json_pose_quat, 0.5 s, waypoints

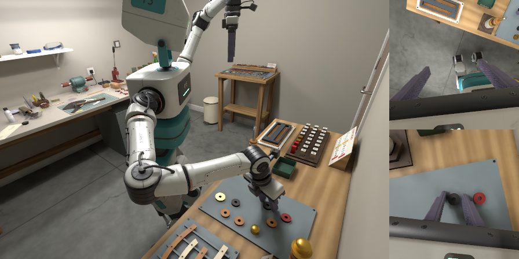R 511 -308 17, 27 26 -93, 69 -72 0, 42. L 337 160 439, 0 0 -100, 0 -100 0, 128. Base. Camera 389 -832 604, -22 85 -49, 97 22 -5
{"right": {"position": [0.511, -0.308, 0.017], "rotation": [0.071, -0.912, -0.364, -0.177], "gripper": 0.042}, "left": {"position": [0.337, 0.160, 0.439], "rotation": [0.001, 1.000, 0.001, 0.000], "gripper": 0.128}, "base": [0.000, 0.000, 0.000]}

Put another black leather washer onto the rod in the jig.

{"right": {"position": [0.511, -0.308, 0.028], "rotation": [0.071, -0.912, -0.364, -0.178], "gripper": 0.000}}
